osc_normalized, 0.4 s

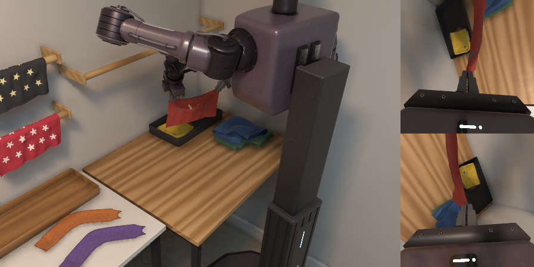R 430 -119 1109, 52 6 -85, 84 -20 50, 2. L 472 95 1111, 39 -21 -90, -88 20 -43, 2. Base. Camera -626 895 1822, 63 -55 -54, -64 -77 3

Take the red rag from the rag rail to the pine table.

[-0.198, 0.074, -0.223, 0.078, 0.130, -0.299, 1.00, 0.076, -0.023, -0.222, 0.052, 0.086, -0.313, 1.00, 0.000, 0.000, 0.000]
